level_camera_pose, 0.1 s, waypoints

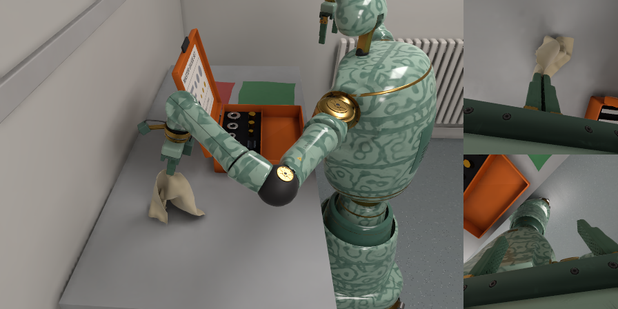R 340 495 1305, 0 100 0, 56 0 83, 110. L -182 649 752, -26 97 4, 13 0 99, 2. Base. Camera 861, -2 62 78, 100 2 0
R585624576500600500556500583110 L455662438474597504513500599002 B500500500

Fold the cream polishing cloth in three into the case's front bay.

L459655441467594507518499598000
